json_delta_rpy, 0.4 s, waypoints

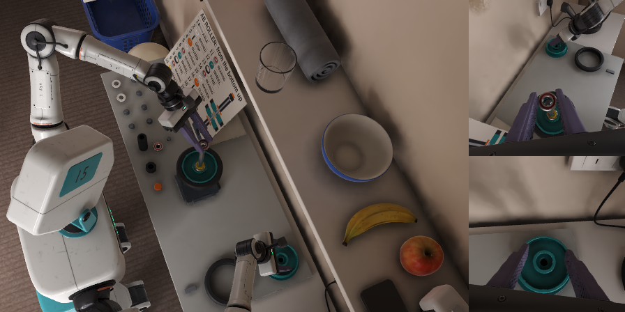R 630 -246 89, 60 -15 -79, -24 -97 0, 67. L 461 124 365, 35 -50 -79, -82 -57 0, 34. Base. Camera 186 -373 1586, 26 32 -91, 92 -38 13

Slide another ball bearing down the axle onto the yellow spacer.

{"right": {"position": {"x": 0.1, "y": 0.1, "z": 0.1}}, "left": {"position": {"x": 0.0, "y": 0.3, "z": -97.2}, "rotation": {"roll": -0.1, "pitch": 0.0, "yaw": 0.0}, "grip": 0.19}, "base": {"forward": -0.1, "left": 0.0, "turn_left": 0.0}}
